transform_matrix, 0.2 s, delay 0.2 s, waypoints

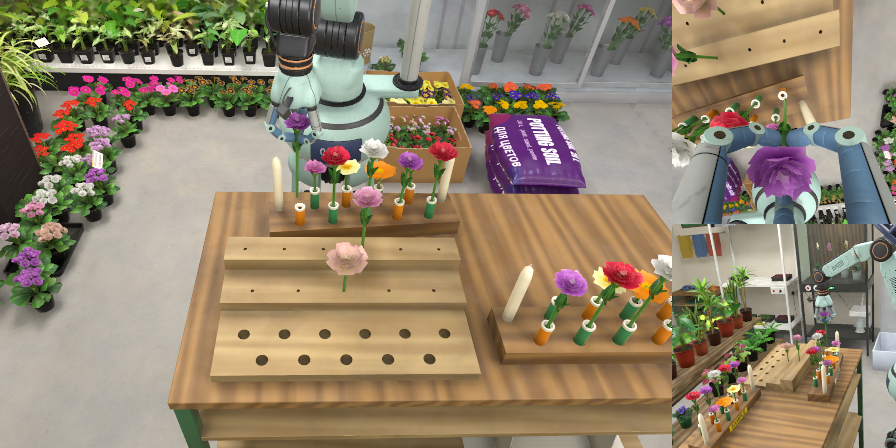R 429 -95 263, 0 0 -100, -67 -74 0, 7, tips 0 -11 132, 10 6 131, -10 6 131. Base. Camera 1262 -60 820, -73 4 -69, 3 100 3
matrix: 0.741 -0.671 0.000 0.429 -0.671 -0.741 -0.003 -0.095 0.002 0.003 -1.000 0.263; gripper: 0.007; thumb: 0.000 -0.011 0.132; index: 0.010 0.006 0.131; middle: -0.010 0.006 0.131
base: 0.000 0.000 0.000

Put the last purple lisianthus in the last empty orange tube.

matrix: 0.741 -0.671 0.000 0.429 -0.671 -0.741 -0.004 -0.093 0.003 0.003 -1.000 0.253; gripper: 0.006; thumb: 0.000 -0.011 0.131; index: 0.010 0.005 0.131; middle: -0.009 0.005 0.131
